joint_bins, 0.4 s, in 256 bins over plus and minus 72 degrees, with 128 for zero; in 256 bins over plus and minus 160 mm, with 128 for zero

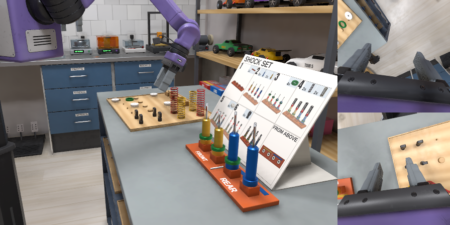R joints 124 0 -44 108 64 -81 -2, 317 -423 976, -37 34 -87, 69 73 -1, 52. L joints 155 13 23 102 -4 -72 49, 490 166 1154, 0 0 -100, 0 100 0, 94. Torso joints 837. Base. Camera -593 -950 1220, 83 45 -31, 48 -88 0

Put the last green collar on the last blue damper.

127 119 145 122 139 130 154 141 128 128 128 128 128 128 128 255 127 128 128 128
